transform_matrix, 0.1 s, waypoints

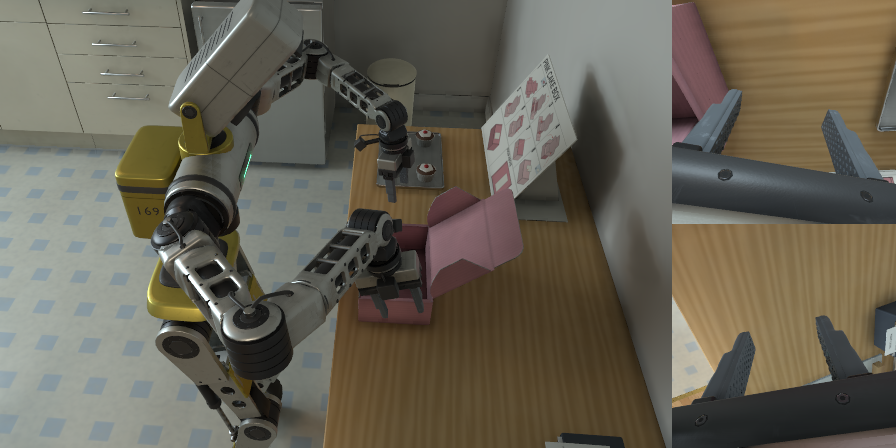R 425 -204 233, 31 1 -95, 95 1 31, 57. L 418 284 116, 14 -5 -99, 34 94 0, 74. Base. Camera 377 -956 1140, -7 73 -68, 100 9 -1
right matrix: -0.013 0.952 0.306 0.425 1.000 0.012 0.006 -0.204 0.002 0.306 -0.952 0.233; gripper: 0.057
left matrix: -0.929 0.344 0.137 0.418 0.339 0.939 -0.053 0.284 -0.147 -0.003 -0.989 0.116; gripper: 0.074
base: 0.000 0.000 0.000

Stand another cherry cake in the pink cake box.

right matrix: -0.017 0.952 0.305 0.425 1.000 0.016 0.006 -0.204 0.001 0.305 -0.952 0.232
left matrix: -0.938 0.321 0.134 0.432 0.318 0.947 -0.046 0.332 -0.141 0.000 -0.990 0.115
